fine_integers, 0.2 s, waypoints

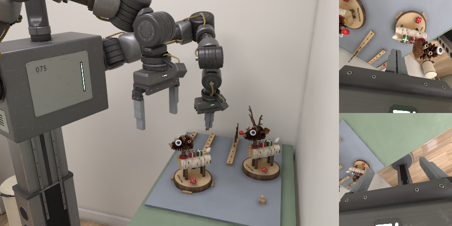R 526 5 1353, 0 0 -100, 0 -100 0, 110. L 392 455 1129, -12 15 -98, -59 -80 -5, 1. Base. Camera 1010 -536 1662, -59 71 -38, 78 63 -2
52644,544,135303,31389,8,1,11000,39194,45514,112907,-28742,9392,2499,121,0,0,0

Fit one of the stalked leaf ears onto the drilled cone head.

52735,383,135310,31412,2,-4,11000,40491,35881,113517,-27552,8300,5379,301,-19,0,8
